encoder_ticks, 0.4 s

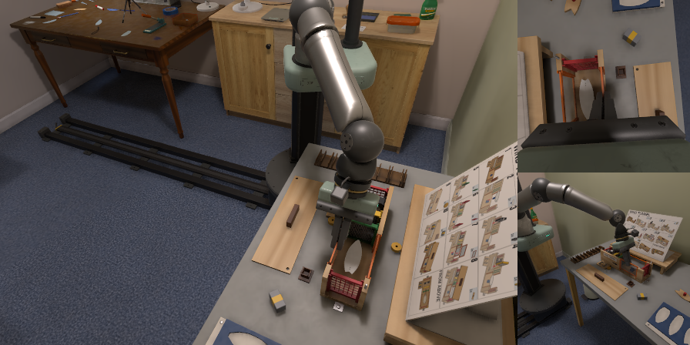R joints 12 68 32 53 129 -50 -131, 812 -24 76, 34 -16 -93, -41 -91 0, 2. Torso joints 460. Base. Camera 1229 -146 671, -73 -6 -68, -2 100 -6
2190,2825,2410,2656,3517,1483,561,2,460,0,0,2048

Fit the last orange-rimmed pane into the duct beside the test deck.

2190,2833,2408,2655,3512,1491,564,0,460,0,0,2048
